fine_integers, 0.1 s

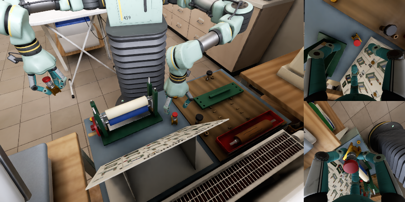R 476 -330 979, 0 0 -100, -70 71 0, 20, tips 0 -28 146, 9 9 142, -8 9 142. L 523 117 853, 0 0 -100, 24 97 0, 77, tips 0 47 146, 40 -23 147, -40 -23 147. Base. Camera 938 -23 1369, -66 7 -75, 13 99 -2
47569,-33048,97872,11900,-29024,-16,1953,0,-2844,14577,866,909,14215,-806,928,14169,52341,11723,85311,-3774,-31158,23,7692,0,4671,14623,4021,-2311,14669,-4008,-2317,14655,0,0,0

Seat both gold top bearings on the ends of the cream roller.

47551,-33056,97961,11900,-29024,0,460,0,235,12894,1172,-1005,13779,-1100,-1084,13656,52251,11792,81756,-2386,-31361,-69,7691,0,4666,14623,4081,-2320,14651,-3981,-2297,14652,-1,-2,1
